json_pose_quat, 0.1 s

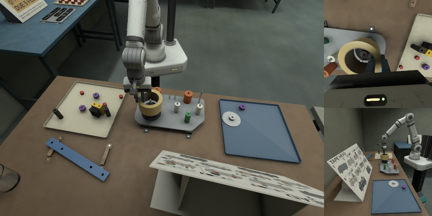R 489 -159 152, 0 0 -100, -20 -98 0, 16. Base. Camera 980 -186 721, -59 16 -79, 24 97 2
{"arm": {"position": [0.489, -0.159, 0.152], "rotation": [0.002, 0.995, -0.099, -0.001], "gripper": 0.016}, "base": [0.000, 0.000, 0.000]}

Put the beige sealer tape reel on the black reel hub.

{"arm": {"position": [0.489, -0.158, 0.148], "rotation": [0.001, 0.995, -0.099, 0.000], "gripper": 0.000}}
